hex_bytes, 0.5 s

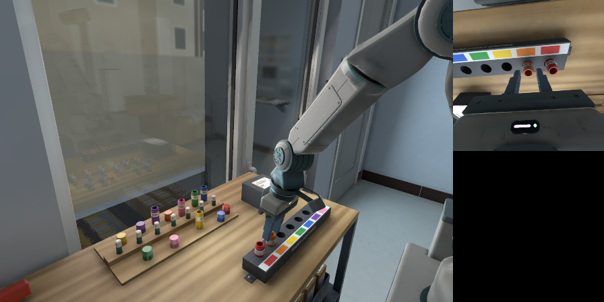R 127 412 554, -12 99 11, -67 0 -74, 34. Base. Camera 485, 1 33 94, 100 -2 0

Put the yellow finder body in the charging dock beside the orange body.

3EA9136D77F48A1802B1A800800800
